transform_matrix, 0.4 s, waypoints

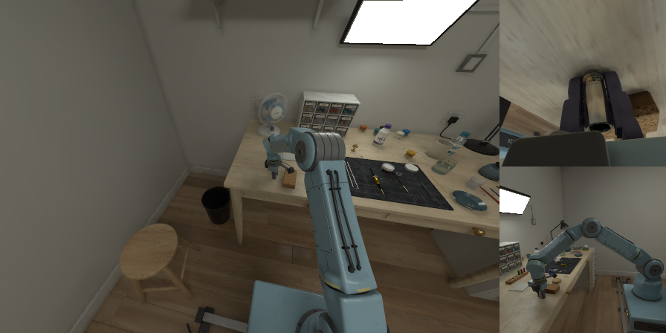R 637 189 13, -2 -12 -99, 96 -28 1, 21. Base. Camera 22 200 628, 73 14 -67, 19 -98 0
matrix: 0.278 0.960 -0.021 0.637 0.953 -0.278 -0.121 0.189 -0.122 0.014 -0.992 0.013; gripper: 0.021
base: 0.000 0.000 0.000

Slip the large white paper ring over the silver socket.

gripper: 0.032
